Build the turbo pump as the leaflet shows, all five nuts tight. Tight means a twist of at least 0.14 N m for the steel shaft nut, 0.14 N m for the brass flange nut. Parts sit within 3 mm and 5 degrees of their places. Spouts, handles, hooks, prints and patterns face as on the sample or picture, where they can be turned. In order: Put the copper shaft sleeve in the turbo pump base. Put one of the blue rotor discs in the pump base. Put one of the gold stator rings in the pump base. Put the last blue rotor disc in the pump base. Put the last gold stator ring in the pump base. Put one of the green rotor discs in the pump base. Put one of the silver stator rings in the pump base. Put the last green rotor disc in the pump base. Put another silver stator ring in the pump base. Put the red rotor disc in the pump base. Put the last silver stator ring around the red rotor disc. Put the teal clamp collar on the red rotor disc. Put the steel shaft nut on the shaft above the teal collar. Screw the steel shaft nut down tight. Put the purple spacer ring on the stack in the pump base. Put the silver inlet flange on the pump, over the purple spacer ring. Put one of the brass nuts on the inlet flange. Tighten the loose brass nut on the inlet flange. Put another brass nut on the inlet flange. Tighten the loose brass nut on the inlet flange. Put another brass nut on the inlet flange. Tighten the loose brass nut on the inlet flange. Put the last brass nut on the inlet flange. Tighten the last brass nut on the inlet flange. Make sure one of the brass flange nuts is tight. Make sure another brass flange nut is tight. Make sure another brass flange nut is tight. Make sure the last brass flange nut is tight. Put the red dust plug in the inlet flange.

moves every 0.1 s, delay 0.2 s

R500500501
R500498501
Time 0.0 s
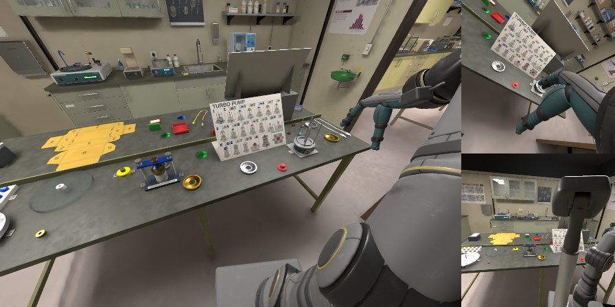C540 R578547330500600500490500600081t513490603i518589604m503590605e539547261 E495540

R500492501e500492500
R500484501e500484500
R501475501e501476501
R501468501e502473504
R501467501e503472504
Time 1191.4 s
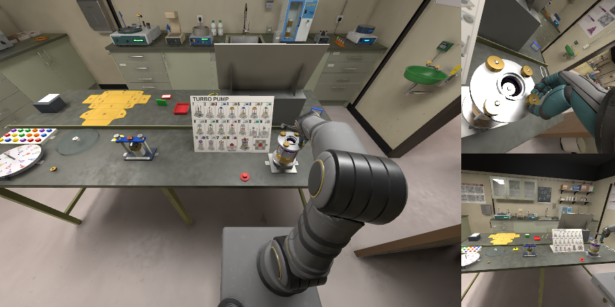C550 R581621371504600503571495570017t509524603i521554605m506555605e543546279 E500550

Rt514529487i496487495
hold
hold
R501500501501505500500
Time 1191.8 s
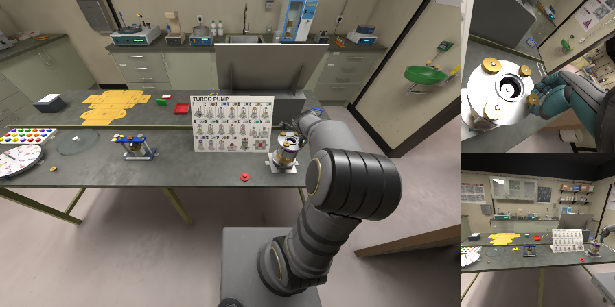C550 R581621371504600503576495565018t510524604i521554605m506555605e543546280 E500550

R501500501501510500500
R501500501500513500500
R501500501500514500500t514529487
hold
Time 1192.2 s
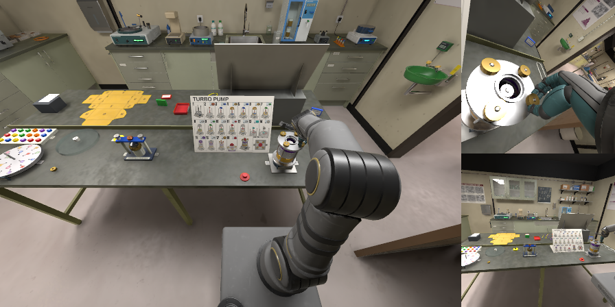C550 R581621371504600503578495562018t510524604i520555605m506555605e543546281 E500550

R501500501500506500500
hold
Rt515529486
hold
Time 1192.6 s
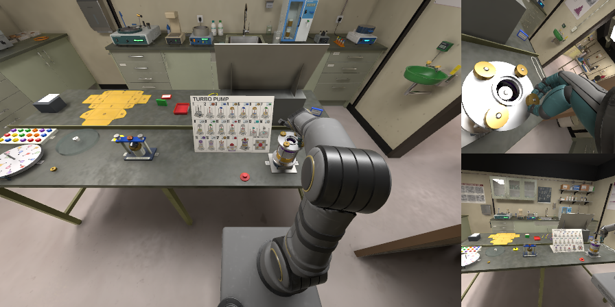C550 R581621371505600502585495553018t510524604i520554605m506554605e542547283 E500550

hold
Rt509516495i499493498m499493497
Rt499500500i500499500m500500501
Rt500499500i500501500m500501500
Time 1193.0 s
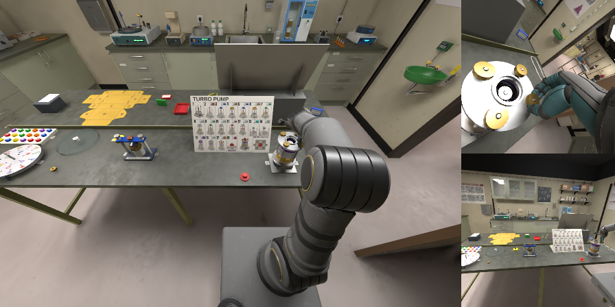C550 R581621371505600502585495553018t511524604i520555605m506554605e542547283 E500550

R500500501t500499500i500502500m500502500
Rt501499500i500502500m500503500
Rt501498500i500503500m500503500
Rt503493500i500507500m500506500
Rt503493500i500505500
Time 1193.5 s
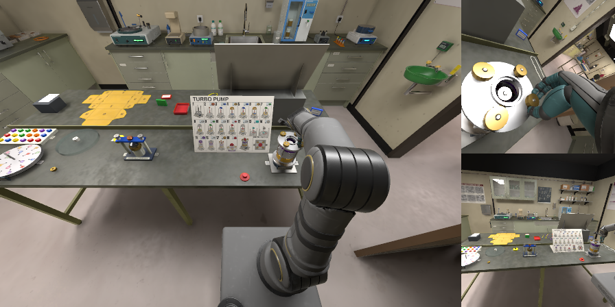C550 R581621371505600502585495552023t509521604i520557605m506556605e542547283 E500550

Rt502496500m500504500
Ri500501500
hold
hold
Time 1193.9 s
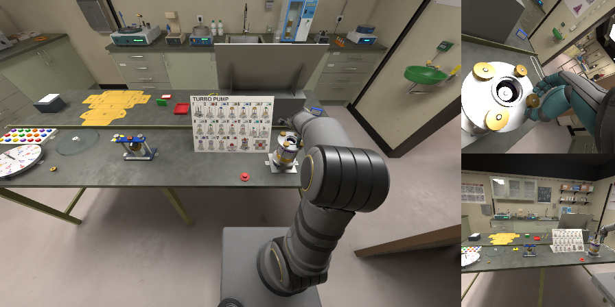C550 R581621371505600502585495552035t512515604i520562605m506563605e542547283 E500550

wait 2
R500495501500499500500
R499487502500497500500
R494483507500488500500
R487486514500473500500
R479493521500459500500
R475498525500449501500
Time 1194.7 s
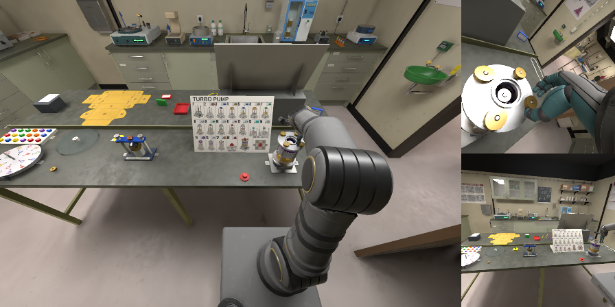C550 R580618372504600502583495555035t512515604i520563605m506563605e542546281 E500550

R473499528500445501500
R473499529501444500500e518505512
R475500528502447500500
R479502523502457501500
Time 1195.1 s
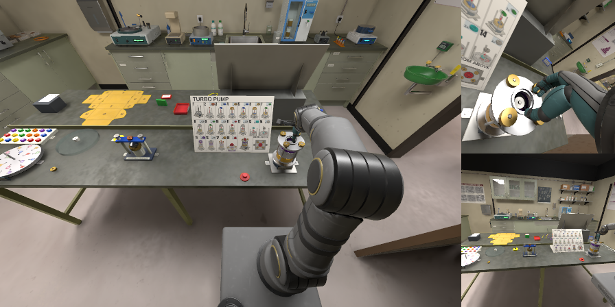C550 R572617379502600503545497589035t512515604i520563605m506563605e544546281 E500550

R485506517502468501500
R491511510501482501500
R496514504
R499511501
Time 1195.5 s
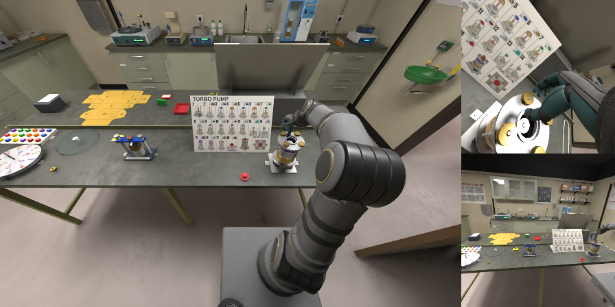C550 R565617387500600505495495600035t512515604i520563605m506563605e550548286 E500550

hold
hold
Rt501501500
Rt501501501
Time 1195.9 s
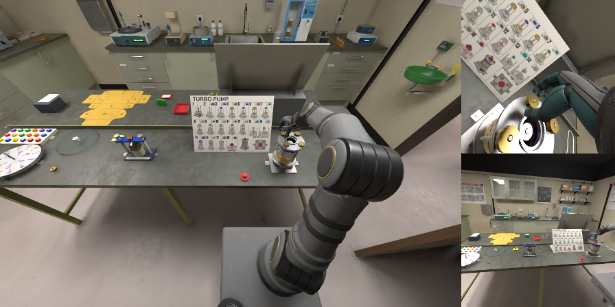C550 R564620388500600505488495599035t512515604i520563605m506563605e552549288 E500550

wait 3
Rt502501500
Rt501505500i500496500m500496500
R501504501i500491500m500490500
Rt500506500i500491500m500493500
Rt500506500i500496500m500495500
R501504501t500506500i499502500m500501500
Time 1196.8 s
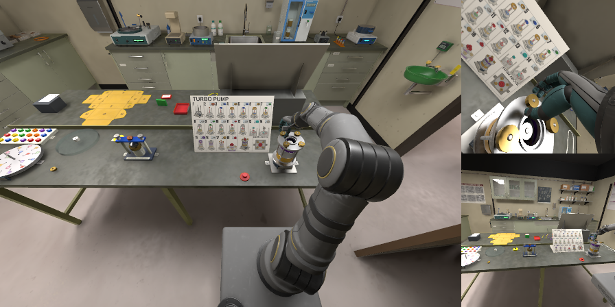C550 R564620388500600505488495599030t512517605i520559605m506559605e552549288 E500550

Rt501507500
R501504501500503501500t501507500
R501503501500510501500t501506498i500495499m499495498
R500502500500517500500t501517494i499489498m499489497
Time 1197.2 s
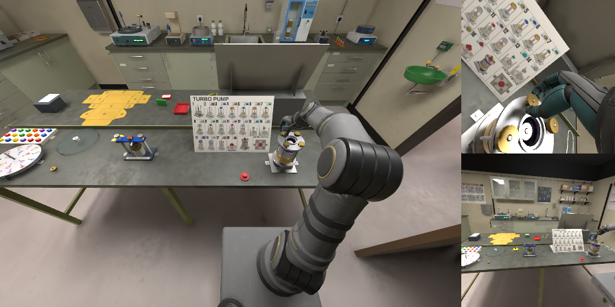C550 R564620388500600505488495599024t512521605i520558605m506558606e552550289 E500550

R500501501500522500500t503527488i498485495m499485494
R499501501500524500500t504529487i498485495
R500501501500525500500i498485495m499487494
R500500501500522500500t507529488
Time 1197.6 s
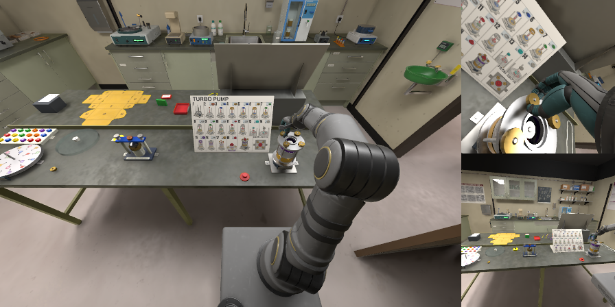C550 R564621388500600505502495600019t511524604i520556605m505555605e549549288 E500550

R501500501500515500500m500486494
Rt510528488m500486494
hold
Rt512527489
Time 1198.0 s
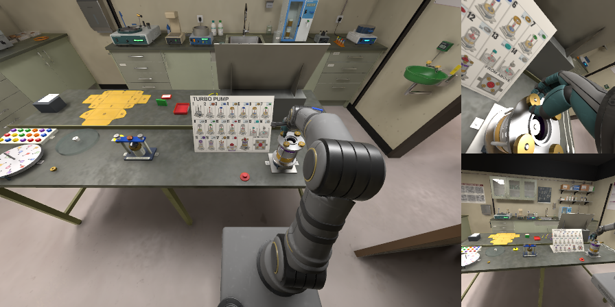C550 R564621388501600505527495596017t507525604i520554605m505555605e545549288 E500550

hold
hold
R501500501500506500500t513527489i498488496m499487495
R501500501500513500500
R501500501500519500500t513526489
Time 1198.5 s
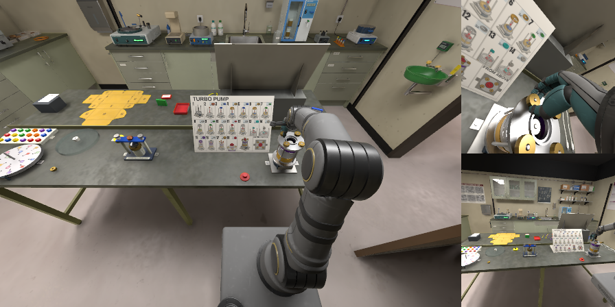C550 R564621388501600505528495596017t507525604i520554605m505555605e544549288 E500550

R501500501500521500500t514526490i497488496m500488495
R501500501500516499500t515525490
R501500501500510499500t516524490
Rt517523491m500488495
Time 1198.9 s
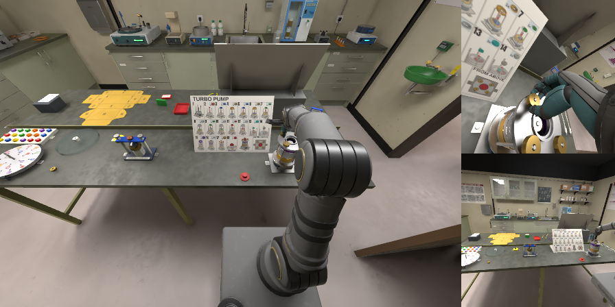C550 R564621388502600504546495589017t507525603i521553605m505555605e541549289 E500550

Ri497489496m500489495
hold
Rt517522492
R500500501500503500500
R500500501500507500500
R500500501500511500500
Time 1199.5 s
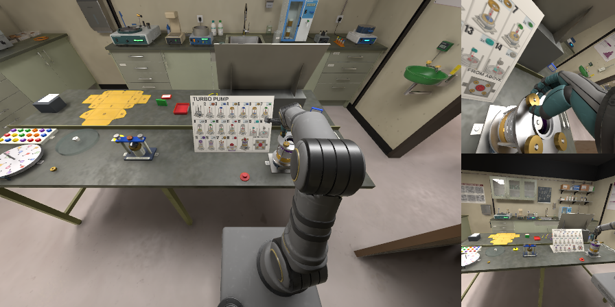C550 R564621388503600504550495586017t507524604i521553605m506555605e540549289 E500550

R500500501500514501500
R500500501500513500500
hold
R500500501500505500500
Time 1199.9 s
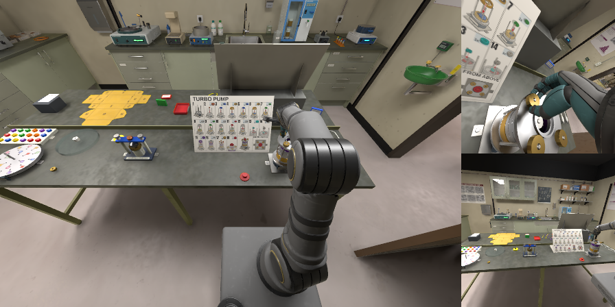C550 R564621388503600504557495582017t507524604i521553605m506555605e538550290 E500550

hold
hold
Rt513519494i497491497m498490496
Rt507508499i498496499m499496499
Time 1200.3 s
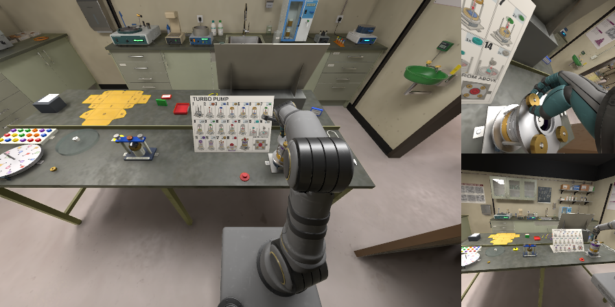C550 R564621388503600504563495578017t506524604i521553605m506555605e537550291 E500550

Rt501500500i500501500m501500500
R501500500t501499500m501501500
Rt502498500i501502500m500502500
Rt502498500i500502500m500502500
Rt503495500i500505500m500504500
Rt505492501i499508501m500506500
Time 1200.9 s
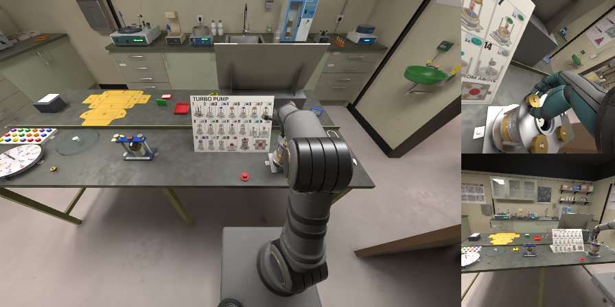C550 R564621388503600504564495577022t505522603i522555605m507557605e537550291 E500550

Rt506493501m499505500
Rt505497501i499503500
Ri499501500
hold
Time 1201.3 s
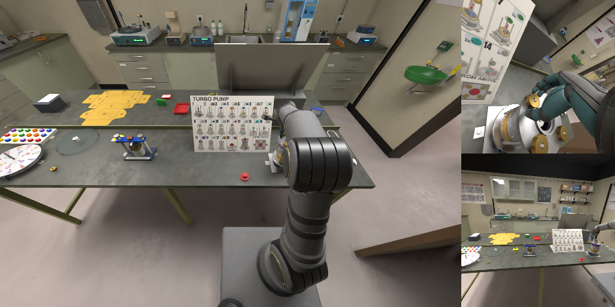C550 R564621388503600504564495577035t510515604i521563606m506563605e537550291 E500550

Rt501501500
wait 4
R500493500500498500500
R500486499500494500500
R500484495500480500500
R501489490500464501500
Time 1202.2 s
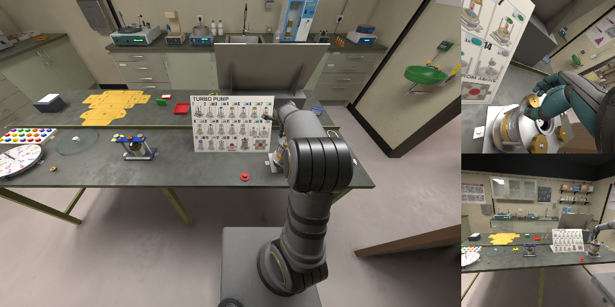C550 R564620388503600504563495577035t512515605i520563606m506563605e537550291 E500550

R502494487500453501500
R502497487501450500500e530495483
R502498488501448500500e532499490
R501498488501444500500e533503498
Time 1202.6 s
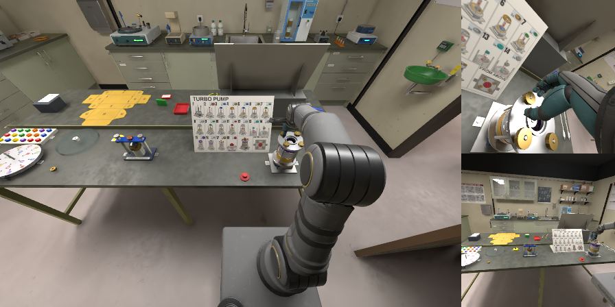C550 R564617385501600504529496596035t512515605i520563606m506563605e542547285 E500550

R501498487501439501500
R500497487501437502500
R500498486501436502500
R500499486501436502500
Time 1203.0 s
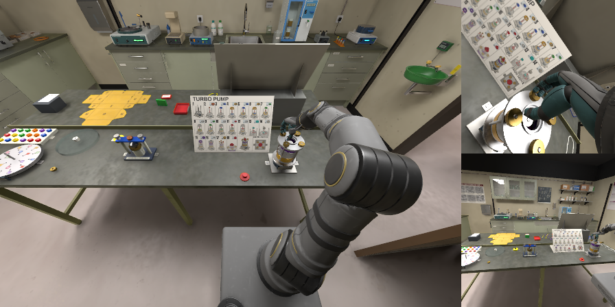C550 R564617380499600503467497594035t512515605i520563606m506563605e552548283 E500550

R500500485500436501500
R500500485500436501500
R501502485499440501500
R500505487499449501500
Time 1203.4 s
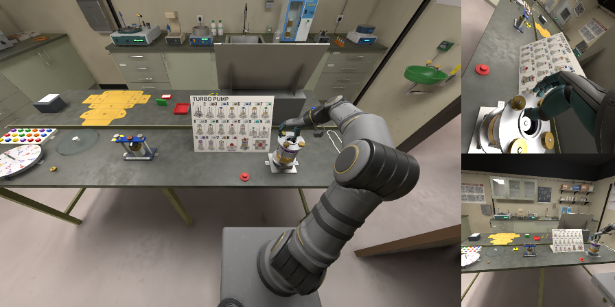C550 R564616376496600503413495549035t512515605i520563606m506563605e563554291 E500550

R501509490499462500500
R500513495499478500500
R500514498
hold
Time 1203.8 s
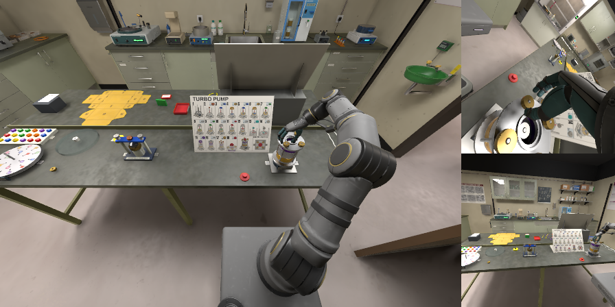C550 R564618371495600500400495495035t512515605i520563606m506563605e569563301 E500550

R500505500
hold
hold
Rt501500500
hold
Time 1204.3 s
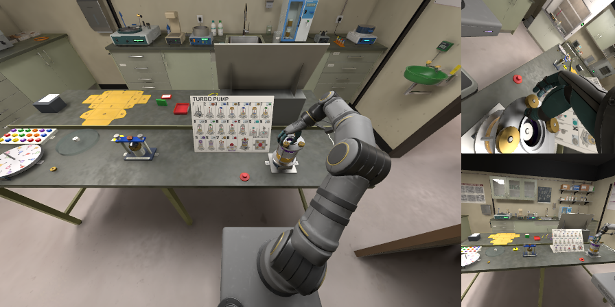C550 R564620371496600500401496490035t512515604i520563606m506563605e570565303 E500550

hold
Rt501504500i500495500m500495500
R500504501t501510500i500489500m500489500
Rt501505499i500498499m500498499
Rt502516497i499494498m499494498
Rt503525492i499490496m499490495
R500503501500502501500t503523492i499489497
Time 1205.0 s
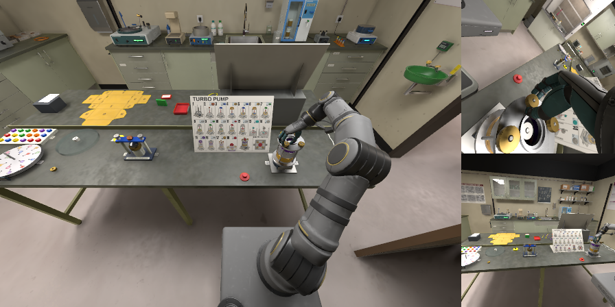C550 R564620371496600500401496490026t512519604i520557606m506557606e570565303 E500550

R500501500500508501500t503522492i499489497
R499501500500516500500t503523492m500491497
R499501500500522500500i498488497
R499501500500524500500t504524490m500490496
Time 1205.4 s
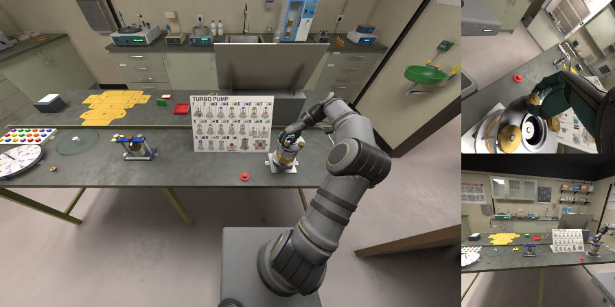C550 R564621371495600500400495492019t512524603i520556604m505555604e570565303 E500550

R499501500500525500500t506526490i498488496m499489495
R499501501500524500500
R499501501500518500500t509526489m499488495
hold
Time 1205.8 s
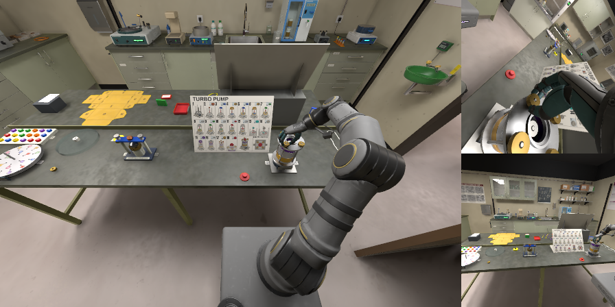C550 R564621371495600501401495516018t508524603i521554605m506555604e568560297 E500550

R500501502t513527489
hold
hold
R500501502500508500500t514527489m499487495
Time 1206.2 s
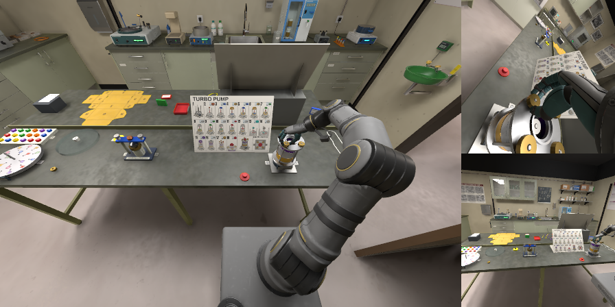C550 R564621371495600502405495530017t506525603i521553604m505556604e567557294 E500550

R500501502500514500500
R500501501500514500500t515527488i497489496
hold
hold
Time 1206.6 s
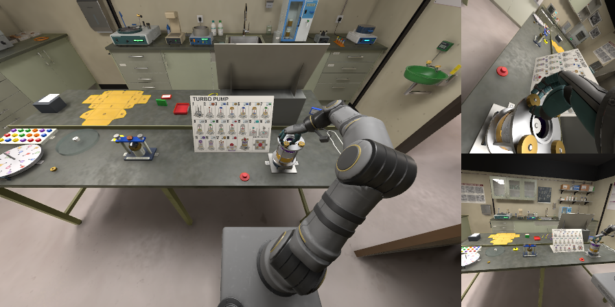C550 R564621371495600502407495536017t507524603i521553604m505555604e566556293 E500550

Rt516527488i497488496
hold
hold
Rt509514496i498494498m500493497
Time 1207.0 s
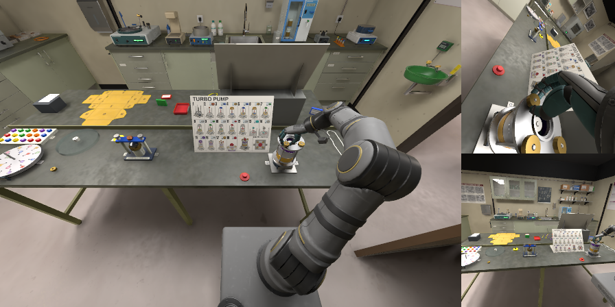C550 R564621371496600502409495542017t507525603i521554604m505556604e565555292 E500550

Rt499500500i500499500m500499500
Rt499499500i500501500m500501500
Rt500499500i500502500m500502500
Rt501499500i500502500m500502500
